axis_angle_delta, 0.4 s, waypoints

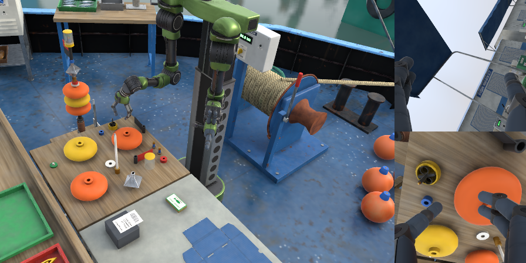R 430 -187 935, 12 8 -99, -53 85 0, 52, tips 0 -35 145, 12 34 146, -12 34 147. L 402 524 1298, 59 55 58, 43 40 -81, 126, tips 0 75 145, 12 -74 147, -12 -74 147. Base. Camera 1215 1292 2178, -54 -56 -63, -77 63 10

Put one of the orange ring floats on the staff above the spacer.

right position: 2.2 8.6 0.2; rotation: -0.53 0.73 0.43 7.3; gripper: 5.2; thumb: 0.0 0.0 0.0; index: 0.0 0.0 0.0; middle: 0.0 0.0 0.0
left position: 0.1 0.1 0.0; rotation: -0.58 0.59 -0.56 0.6
base: 0.0 0.0 0.0
